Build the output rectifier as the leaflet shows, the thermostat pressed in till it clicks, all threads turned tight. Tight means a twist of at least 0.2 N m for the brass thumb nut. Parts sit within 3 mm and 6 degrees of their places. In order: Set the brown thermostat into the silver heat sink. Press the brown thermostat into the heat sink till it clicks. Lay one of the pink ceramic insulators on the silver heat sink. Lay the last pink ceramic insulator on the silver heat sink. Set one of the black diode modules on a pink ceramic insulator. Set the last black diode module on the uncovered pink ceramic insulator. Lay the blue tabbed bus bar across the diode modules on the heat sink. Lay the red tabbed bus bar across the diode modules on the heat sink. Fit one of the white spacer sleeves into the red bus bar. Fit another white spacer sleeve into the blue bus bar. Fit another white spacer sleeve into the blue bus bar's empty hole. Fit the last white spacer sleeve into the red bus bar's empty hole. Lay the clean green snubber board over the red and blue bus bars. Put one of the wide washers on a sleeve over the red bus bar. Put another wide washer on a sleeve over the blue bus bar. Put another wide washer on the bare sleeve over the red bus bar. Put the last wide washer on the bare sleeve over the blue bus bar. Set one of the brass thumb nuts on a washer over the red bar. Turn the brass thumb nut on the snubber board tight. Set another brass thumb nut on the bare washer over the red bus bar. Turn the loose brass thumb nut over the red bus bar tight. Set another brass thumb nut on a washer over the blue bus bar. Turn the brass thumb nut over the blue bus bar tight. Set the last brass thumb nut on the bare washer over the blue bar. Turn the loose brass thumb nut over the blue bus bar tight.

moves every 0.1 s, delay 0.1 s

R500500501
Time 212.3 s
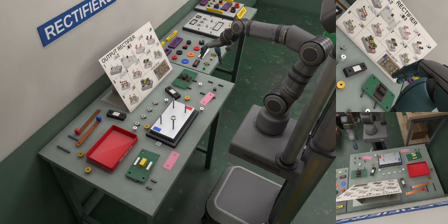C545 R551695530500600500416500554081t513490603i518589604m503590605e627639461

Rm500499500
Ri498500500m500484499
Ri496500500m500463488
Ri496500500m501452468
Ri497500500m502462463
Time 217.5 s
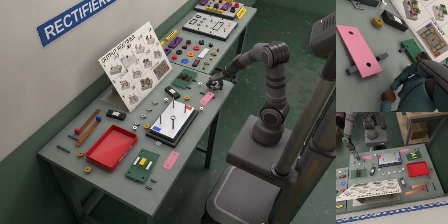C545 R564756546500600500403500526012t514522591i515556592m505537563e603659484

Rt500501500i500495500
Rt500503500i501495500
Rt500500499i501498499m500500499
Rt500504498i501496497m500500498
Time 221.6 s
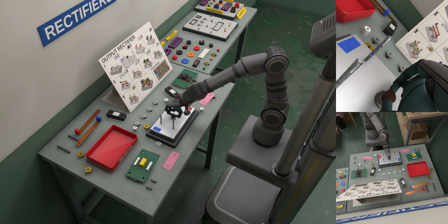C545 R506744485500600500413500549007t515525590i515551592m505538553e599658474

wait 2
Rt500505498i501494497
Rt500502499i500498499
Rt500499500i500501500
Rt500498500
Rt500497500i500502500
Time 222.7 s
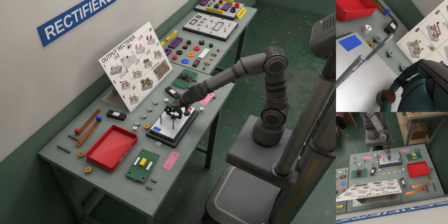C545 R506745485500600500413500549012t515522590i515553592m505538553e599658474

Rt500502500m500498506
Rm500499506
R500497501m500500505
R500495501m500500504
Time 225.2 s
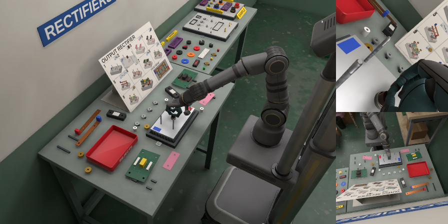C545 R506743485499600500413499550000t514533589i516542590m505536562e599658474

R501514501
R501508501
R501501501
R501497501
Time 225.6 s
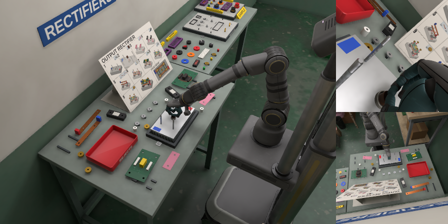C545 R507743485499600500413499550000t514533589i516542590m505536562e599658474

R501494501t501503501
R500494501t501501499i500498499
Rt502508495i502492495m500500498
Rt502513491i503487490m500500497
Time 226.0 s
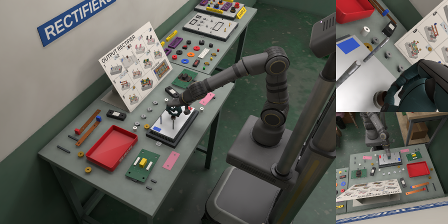C545 R507742485500600500413500550000t514534591i516543592m505536562e600658473

Rt502515490i503486490
Ri503487490m500500497
R500497500t502514491
R500482495t501506496i501496496m500500499
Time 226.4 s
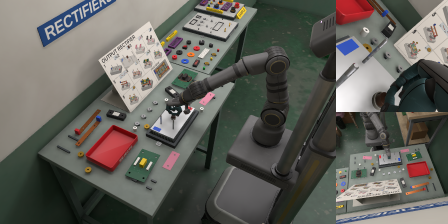C545 R507742485501600500413500550000t515534590i516541591m506536559e600658473

R499467485t499491501i498514500m500500502
R498463465500499501500t498477501i497526501m500500504
R497471446t498476502i497527501
R496487433500499501500t498482500i498518500
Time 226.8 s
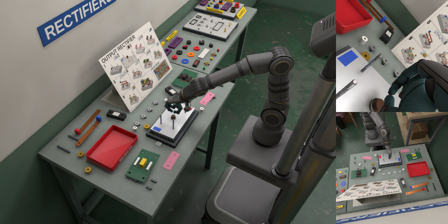C545 R506733480500600500413500550004t514527591i515552591m506536560e603657471

R496500428i499507499
R496513428500499501500t500497499
R496523430500498501500
R496534435
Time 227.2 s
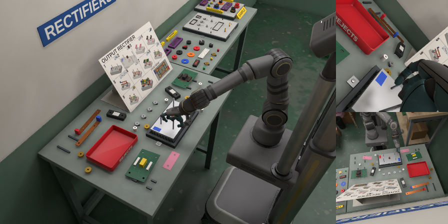C545 R505731459499600501413499549030t512510591i513569591m506536562e599658469

R496541442
R497544457
R499541473
R500528488
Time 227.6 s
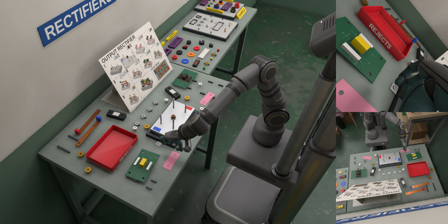C545 R503744435499600501412499548031t513509591i513569591m506536562e586663466

R500514496
hold
R500500501
hold
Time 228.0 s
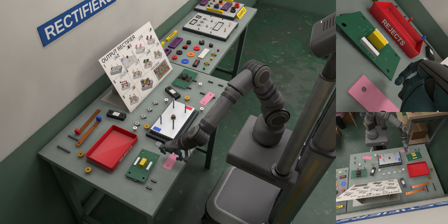C545 R503751432499600501412498548031t513509591i513569591m506536562e581666464

R501501501
R501506501500499500500e496502503
R501512500
R500515500
R500515500
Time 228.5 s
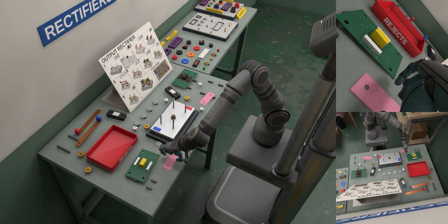C545 R503753432499600501412498547031t513509591i513569591m506536562e580666465

R500513501
R501510501
R501506501
hold
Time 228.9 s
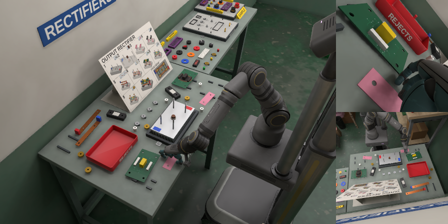C545 R503758432499600501412498547031t512510591i513569591m506536562e578668464

R500503501
hold
hold
Rt501505500i500495500
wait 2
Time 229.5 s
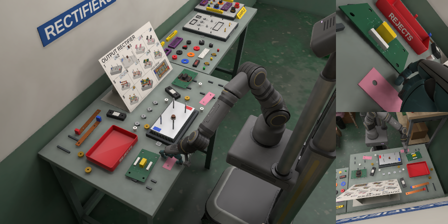C545 R503758431499600501412499547029t512511591i513567591m506536562e578668464

Rt501505500i500495500
Ri500495500
hold
Rt501503500i501495500
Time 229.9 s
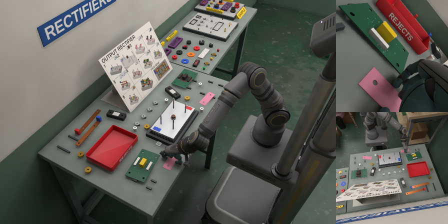C545 R503758432499600501412499547022t513515590i514562591m506536562e578668464

Rt500499500i500500501
Rt500501500i500498500m500500499
Rt500502500i500497499m500500497
hold
Rt501503500i501495499m500500497
Rm500500497
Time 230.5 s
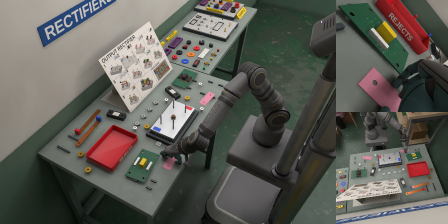C545 R503758432498600501412498547021t513515590i514561591m506536559e578668464

hold
hold
R500497501m500500498
R500490501
R501481502500501500500
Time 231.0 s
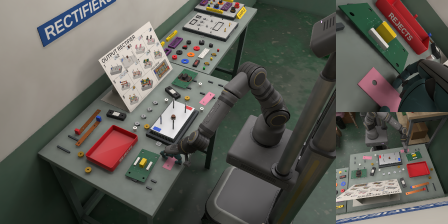C545 R503758432499600501412499547021t514515591i514561592m506536556e578668464

R503471505500504501500t499503499m500501498
R510460517499512501500
R518450531499520501500
R529449547499529500500
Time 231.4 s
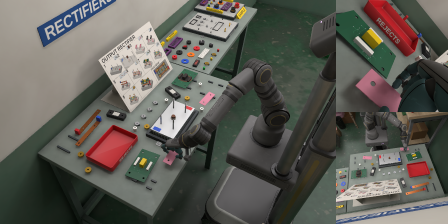C545 R505748434498600500416498554021t513515591i514561592m506537554e583665465

R537455559499535500500
R542465567499540500500
R545472571499542500500
R546478574499544500500
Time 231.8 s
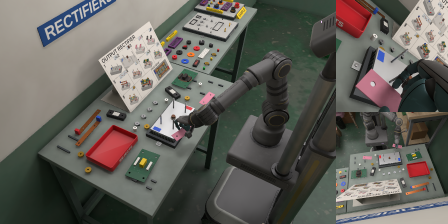C545 R517733454497600500444498583021t513515591i514561592m506537554e599658467

R546483575499544500500
R547487575500545501500
R547491575500545501500
R547494575500545501500
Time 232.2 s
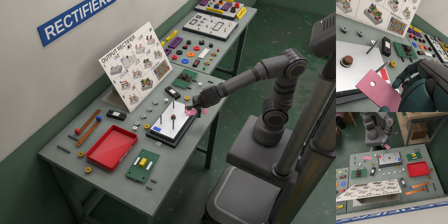C545 R533727479495600500492499600021t513515591i514561592m506537554e612656466

R546497575500544501500
R543502569500540501500
R536506558501534501500
R524507538501523500500
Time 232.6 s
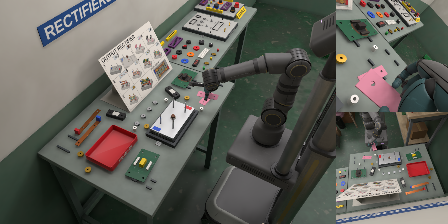C545 R547726500494600502536500593021t513515591i514561592m506537554e617656466

hold
hold
hold
R500500501
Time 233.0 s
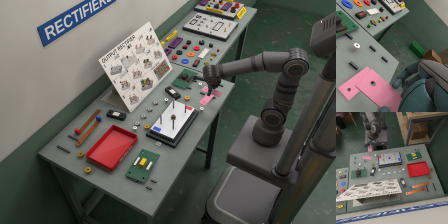C545 R553728510495600504554500584021t513515591i514561592m506537554e616656467

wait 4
R499500500
hold
hold
R500500501
hold
B501503500
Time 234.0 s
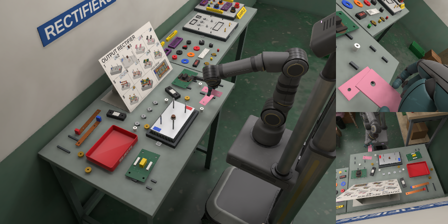C545 R553728509495600504554500584021t513515591i514561592m506537554e615656467

B505511501
B511523503
B516535504
B521545505
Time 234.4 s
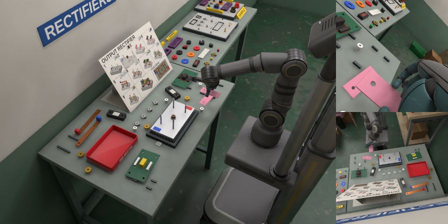C545 R549728507494600504553500585021t513515591i514561592m506537554e611656464

B524553506
B526558507
B527560507
B527559507
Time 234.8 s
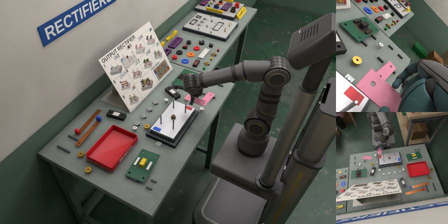C545 R529728493495600504552500585021t513515591i514561592m506537554e592656451

B525555506
B522549505
B518541504
B514530504
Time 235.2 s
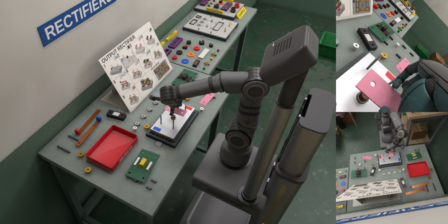C545 R507728477495600504550499586021t513515591i514561592m506537554e571656437

B508518502
hold
hold
hold
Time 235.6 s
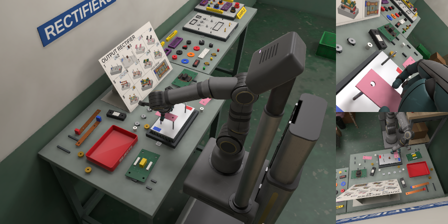C545 R498728471495600504550499587021t513515591i514561592m506537554e563656431

hold
hold
hold
R500502502501500501500
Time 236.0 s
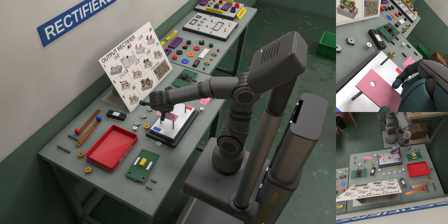C545 R499728471495600504550500587021t513515591i514561592m506537554e564656431

R500505502502500502500
R500506502
R500506502
R500506501
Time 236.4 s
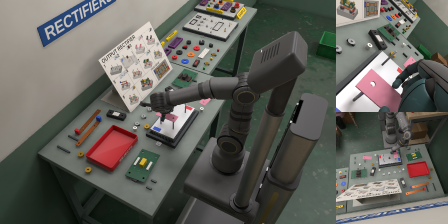C545 R499729471493600505550499587021t513515591i514561592m506537554e564656431

R500507501
hold
hold
hold
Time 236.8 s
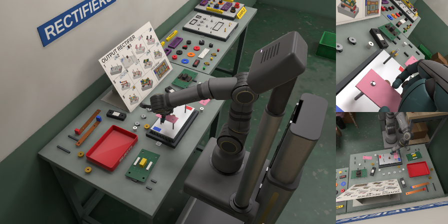C545 R499732471493600505550499587021t513515591i514561592m506537554e563656432

hold
R500512500
R500524500
R500534501
R500535501
